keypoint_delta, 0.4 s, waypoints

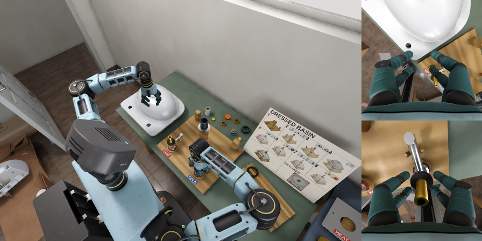R 28 901 345, 0 100 0, 48 0 -87, 44, tips 19 -30 131, 19 30 131, -19 30 131, -19 -29 131. L -217 765 691, 0 100 0, 99 0 10, 33, tips 19 25 131, 19 -25 131, -19 -25 131, -19 25 131. Base. Camera 1013, -6 81 58, 100 7 0

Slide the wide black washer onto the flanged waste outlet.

R500465501503500495498500503t500499500i500500500m500501500r500499500 L500500500504500501495500500t500500500i500499500m500500500r500500500 B500500500
